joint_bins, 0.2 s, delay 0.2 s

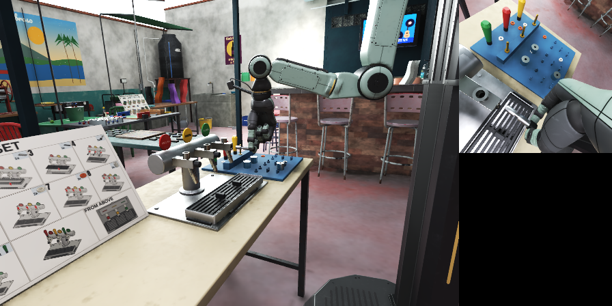R joints -13 -1 108 -8 -109 112, 467 80 935, 12 47 -88, -17 -86 -48, 2, tips 21 43 148, 22 73 150, 8 54 75, -13 52 67. Torso joints 824. Base. Camera 261 948 1149, 31 -92 -25, -95 -31 -4

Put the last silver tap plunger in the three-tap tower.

128 128 128 128 128 128 0 128 128 128 128 128 128 128 128 128 128 128 128 128 128 128 128
